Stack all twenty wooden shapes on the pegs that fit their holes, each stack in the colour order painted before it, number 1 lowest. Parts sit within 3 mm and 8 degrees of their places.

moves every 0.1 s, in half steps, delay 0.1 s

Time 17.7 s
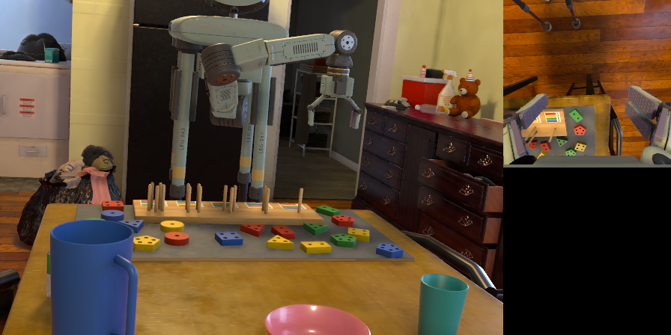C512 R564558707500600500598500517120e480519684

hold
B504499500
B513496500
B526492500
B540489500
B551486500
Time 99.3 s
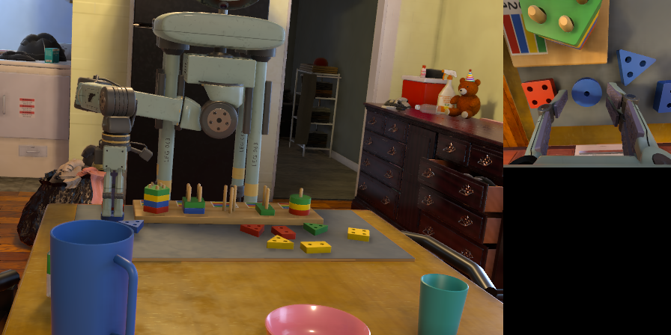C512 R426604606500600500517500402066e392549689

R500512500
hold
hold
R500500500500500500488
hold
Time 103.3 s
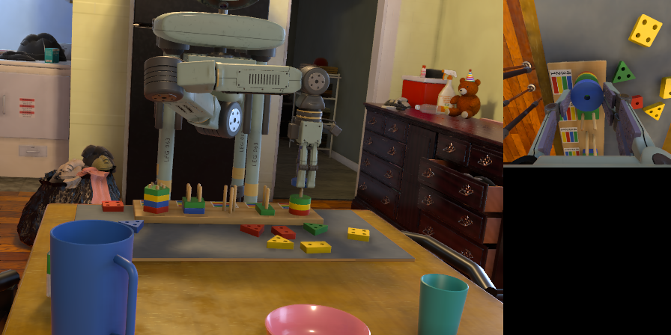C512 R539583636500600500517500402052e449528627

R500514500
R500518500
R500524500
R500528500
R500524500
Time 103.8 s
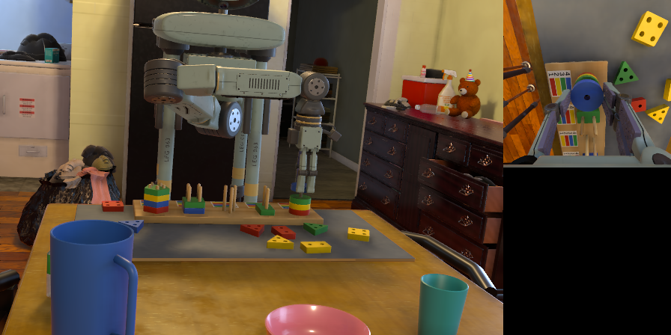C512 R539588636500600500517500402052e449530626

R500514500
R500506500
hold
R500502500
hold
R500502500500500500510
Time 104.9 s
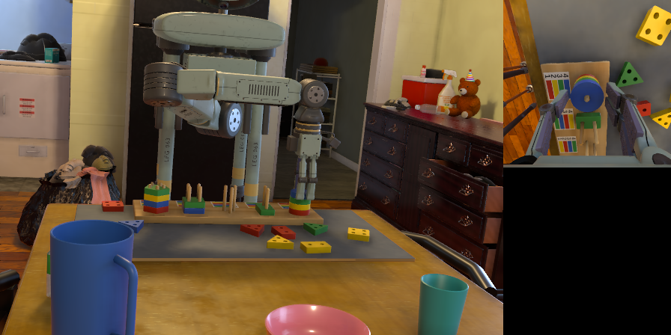C512 R539591636500600500517500402063e449531626

R504460495
R528466476500508500500
R558484456500516500500
R575508440500520500500
R579526436500520500500
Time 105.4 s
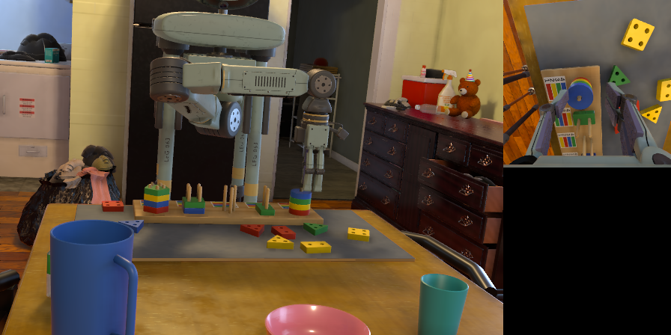C512 R547584629500600500510500401063e459528624

R581538435500520500500
R581542435499520498500
R575542440497520499500
R567542447497520499500
R549538460497518499500
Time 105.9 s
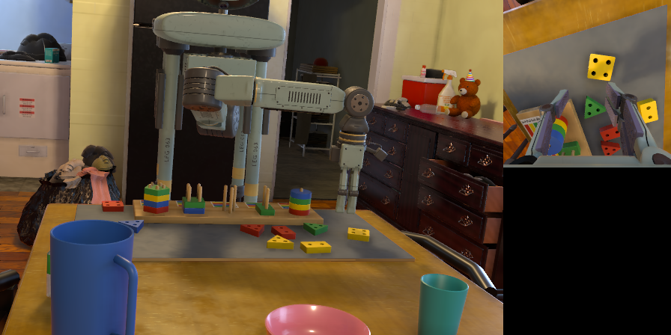C512 R567594613499600501492501400063e479533619

R532532474499514498500
R516518487499508498500
R504506495
R500502500497502499500
hold
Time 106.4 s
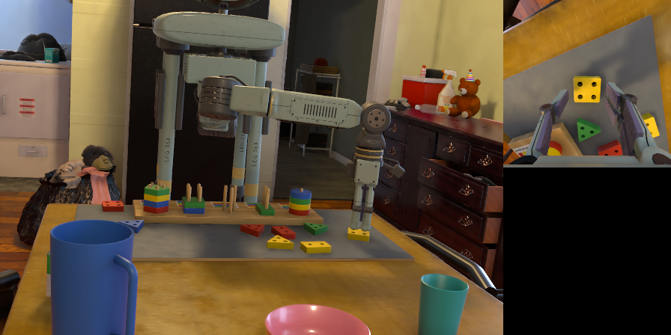C512 R573599608500600500483500401063e484536619

hold
R500510500
R500522500
R500528500
R500524500500500500491
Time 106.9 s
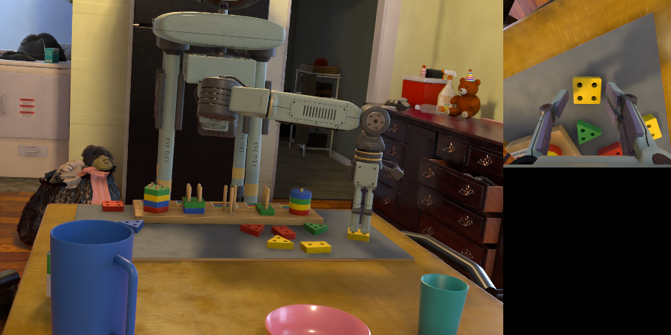C512 R573602608500600500483500402063e483537618

R500518500
R500512500
hold
hold
R500500500502500499488
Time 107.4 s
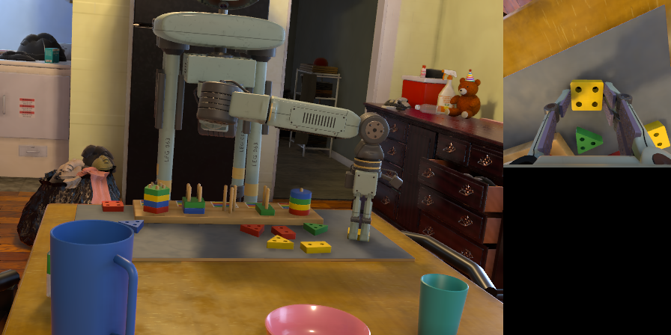C512 R573606608500600500483500402054e484539618

hold
hold
hold
R498498501
R494484501
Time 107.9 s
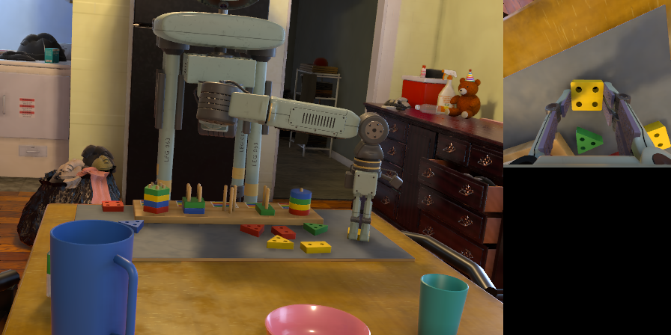C512 R573606608500600500483500402050e483539618

R483466502500502500500
R455456505498514501500
R428454509500526500500
R408456510500532500500
R402458511500532500500
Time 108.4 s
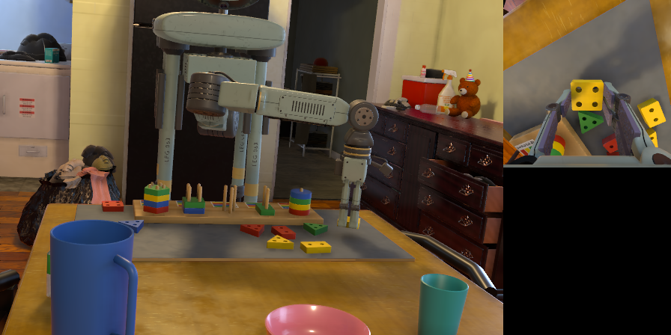C512 R562596610501600500471500404050e469532621

R398460513501534502500
R398462513503534501500e404482532
R400464512503532501500e406512527
R397466511503534501500e404516532
R395470510501534502500e406500545
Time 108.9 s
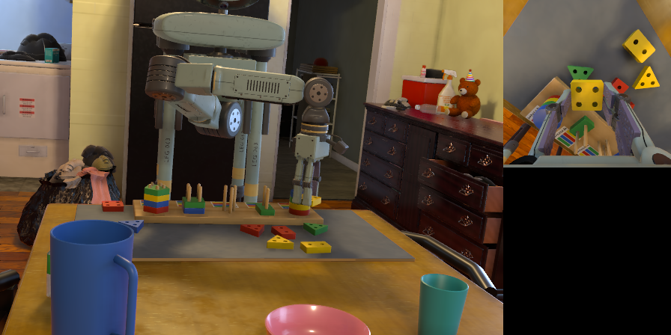C512 R536586613501600499444500417050e443529629

R393474511501534502500
R392478514501534502500
R391484512503534501500
R393488511503532501500
R393494511501532502500
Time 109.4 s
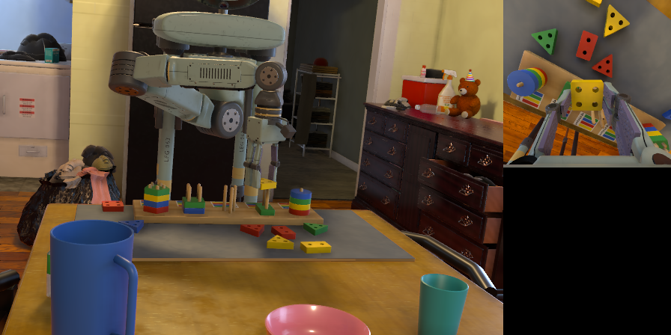C512 R507581616501600500421500438050e419527647

R392498514501534502500
R392500514501534502500
R397504511500534500500
R411508511500532500500
R432514509501528502500
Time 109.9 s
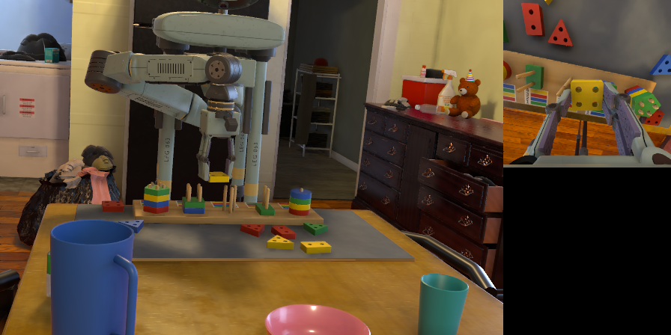C512 R480581620501600499406500465050e402530670

R457516504501524502500
R480510501
hold
R500500500500500500500
hold
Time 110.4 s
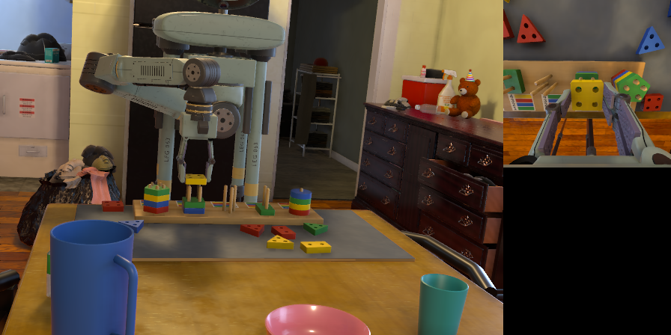C512 R472583621500600500402500478050e400531675

hold
R500504500
R502508499
R502512499
R500516500
R498524501e496518497
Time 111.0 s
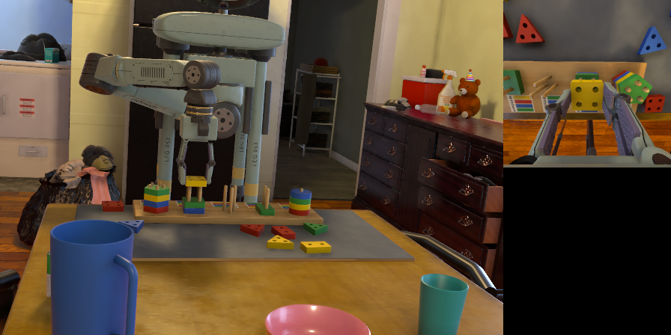C512 R472585621500600500402500478050e400532674

R500530500
R500534500
R500532500
R500524500
R500516500
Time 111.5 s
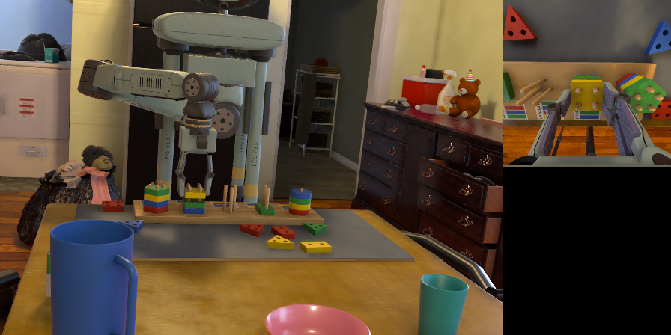C512 R472593621500600500402500478050e399536673

hold
hold
R500502500500500500510
hold
hold
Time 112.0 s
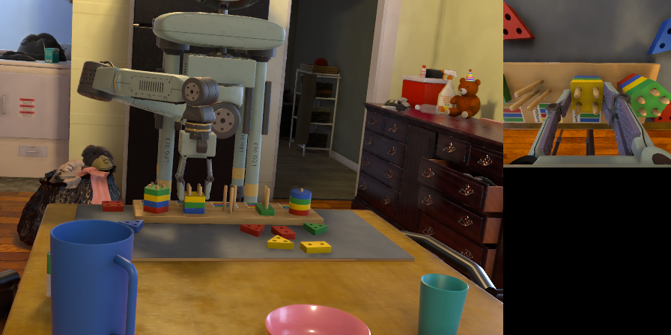C512 R472594621500600500402500478053e399537673

hold
R500496500
R500478500
R500456500
R500432500500498500500
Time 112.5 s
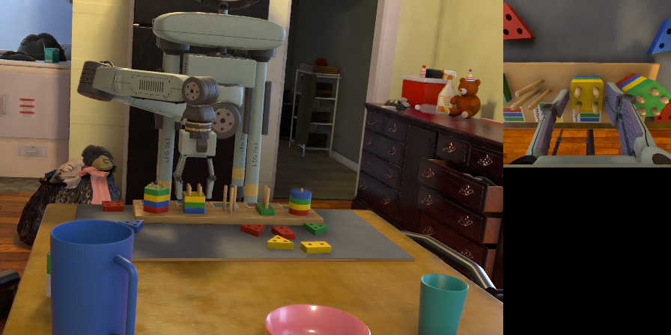C512 R472591621500600500402500478061e399534674

R492422502500498500503
R457440504500496500500
R422470507
R402502511502496499500
R400524512e474524579
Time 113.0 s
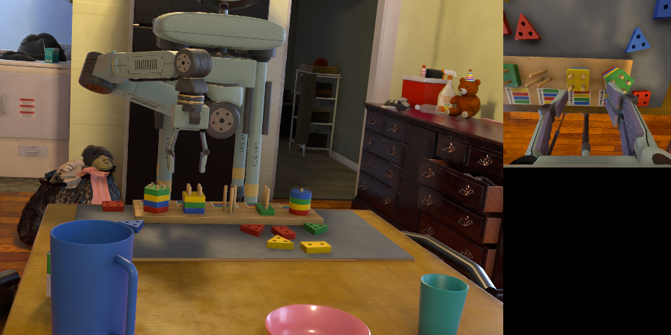C512 R461578622500600500403500475064e396534685

R405538512501496502500e480510583
R409542512499496503500e485518571
R408548510499496503500e484536565
R413550510500496500500e489540556
R417550510e492538549
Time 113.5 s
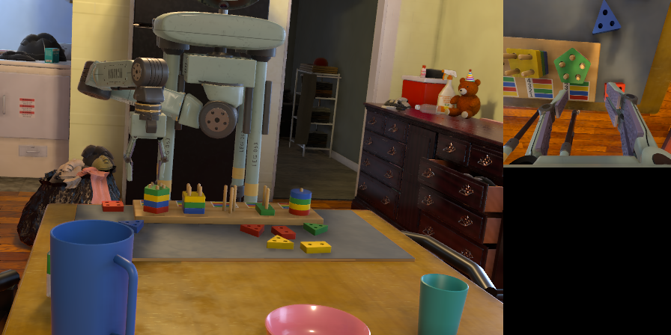C512 R436588625500600500404500472063e391541704

R426548510501498502500
R446542506499496503500
R468534503
R485518501
R496506500500500500500
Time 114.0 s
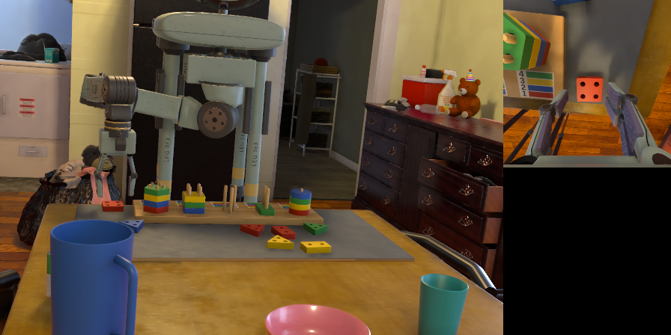C512 R422599627500600500405500469064e390548711

hold
hold
R500512500
R500522500
R500526500
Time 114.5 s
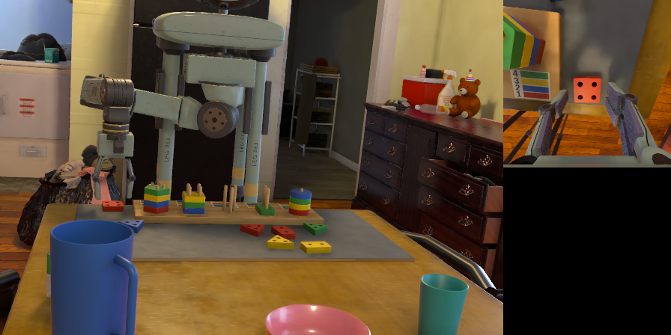C512 R422601627500600500405500469063e390549711

R500524500500502500490
R500518500
R500510500
hold
R500502500
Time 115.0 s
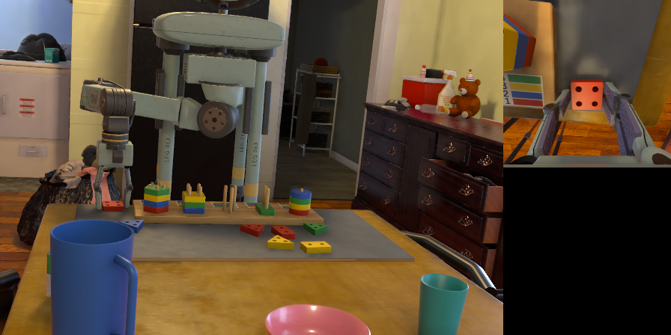C512 R422606627500600500405500470054e390551711

R500502500500500500488
hold
hold
hold
R500496500
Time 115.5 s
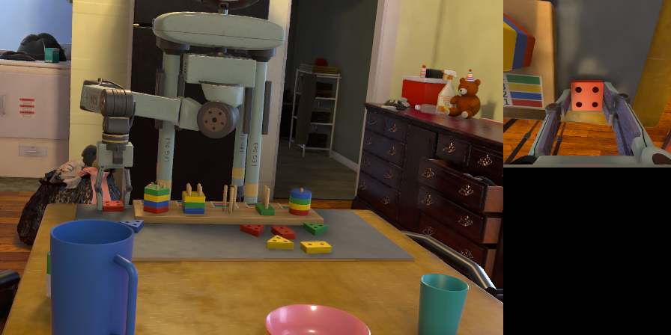C512 R422606627500600500405500470050e390551711

R501482502
R503460501
R506436499
R512420496500502500500
R528416497500504500500
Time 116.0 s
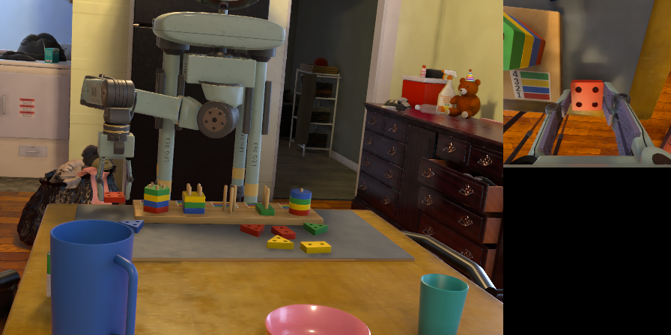C512 R423596627500600500404500470050e391544710

R547424495
R571442492500504500500
R589464489
R595484488502504499500
R602494487
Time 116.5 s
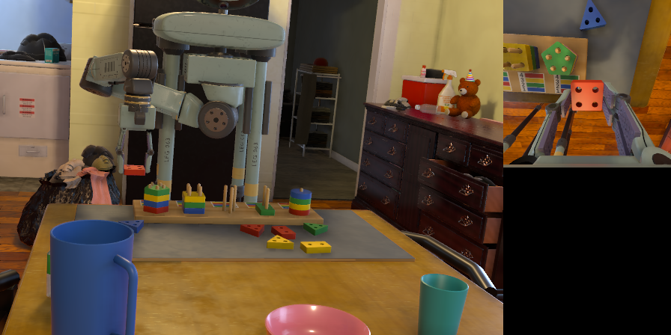C512 R439580625499600500404499474050e393533699

R600500488500504500500
R598502489499504498500
R594506489
R585508489499502498500
R564512493500504500500
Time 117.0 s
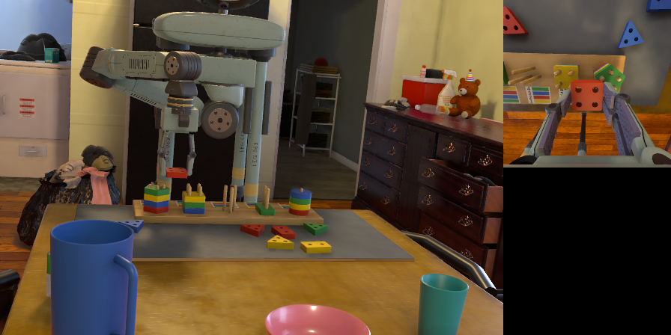C512 R465581622500600500403500476050e400526681

R537514497
R517510498
hold
hold
hold
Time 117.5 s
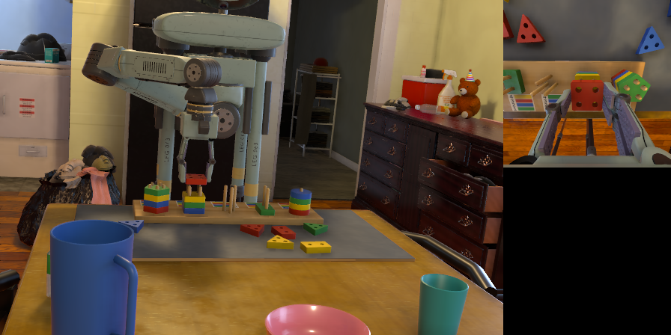C512 R472583621500600500402500478050e401525677

R499504498
R499508498
R500512500
R500516500
R500524500
R500530500
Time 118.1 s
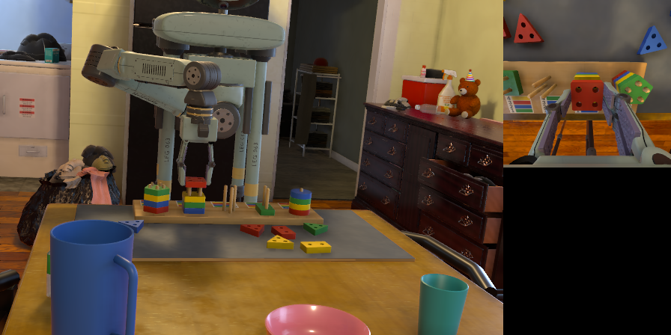C512 R472586621500600500402500478050e401527676

R500524500499498498500
R500514500
R500506500500500500500
R500502500
hold
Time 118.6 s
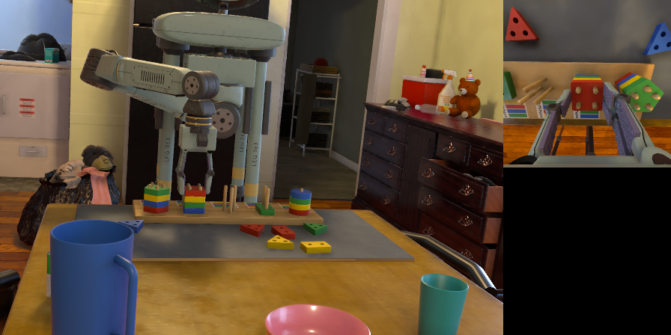C512 R472590621500600500403500477050e400528676

hold
R500502500500500500510
hold
hold
hold
R500488500
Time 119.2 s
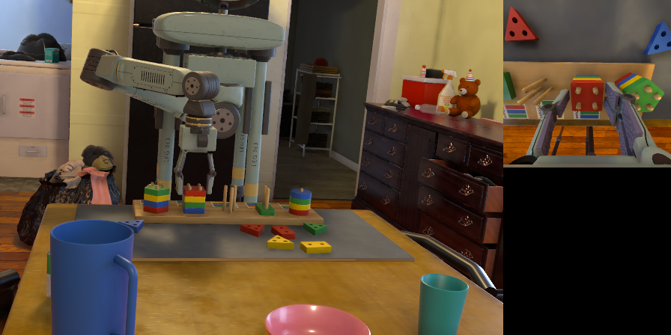C512 R472591621500600500403500477060e400528676

R500468500
R495446496
R489434488e506482503
R474448468500498500512e504496495
R457486444e501512488
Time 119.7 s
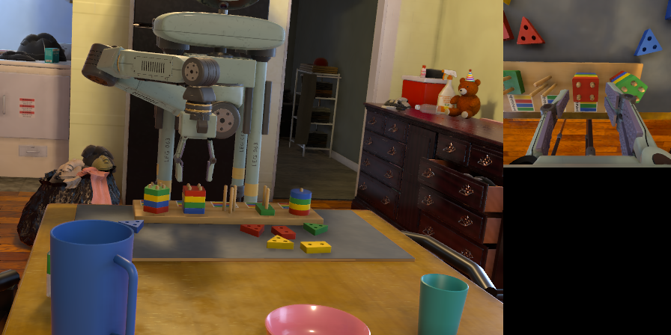C512 R471579619500600499403500477061e401525677

R443516426
R437530420500498500500
R437532423
R437534423
R439534423499498503500
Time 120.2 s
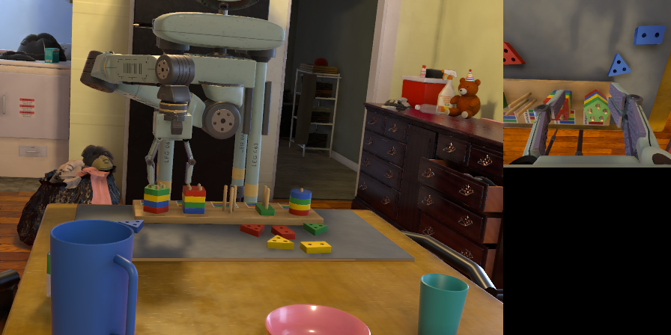C512 R456583600501600500403501476073e401532671

R438534422
R438534422498498501500
R437534423
R440536425498498501500
R446536431
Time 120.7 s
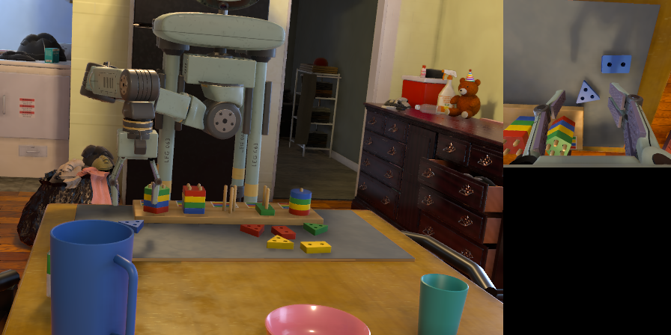C512 R439592580501600501403501474073e404539661

R457536444498498501500
R469532462
R482522478
R493512490
hold
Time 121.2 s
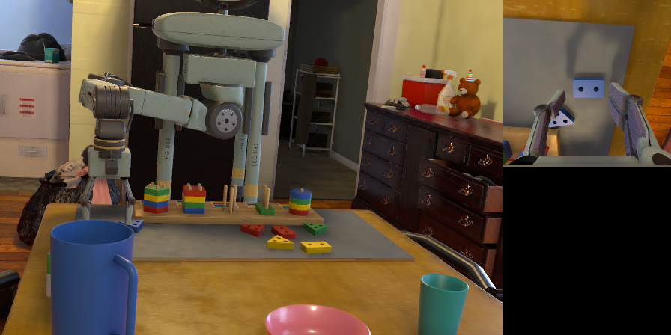C512 R430600569501600501404501473073e407543656

hold
hold
R500510500
R500522500
R500526500
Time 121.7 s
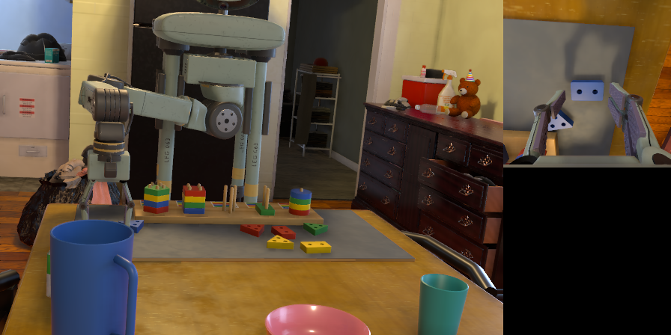C512 R431602569500600500404500473072e406544656

R498524501500500500490
R500518500
R500512500
R500506500
hold
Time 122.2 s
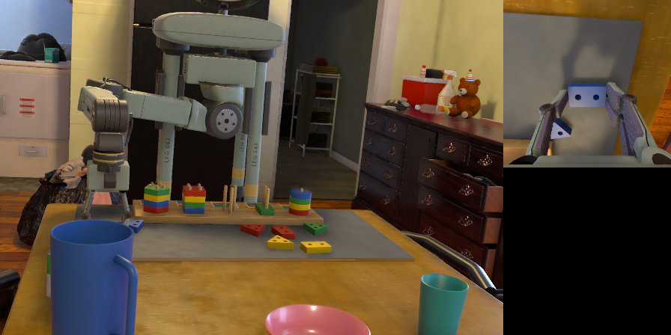C512 R430606569500600500404500473063e406546656

hold
R500500500500500500489
hold
hold
hold
hold
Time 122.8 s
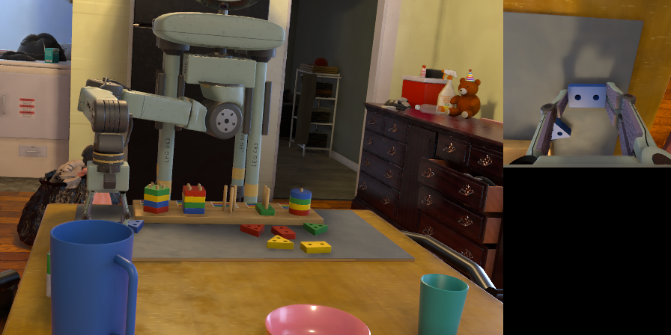C512 R430606569500600500404500473060e406546656

hold
R503490501
R507474505
R522460516500490500500
R545456533500476500500
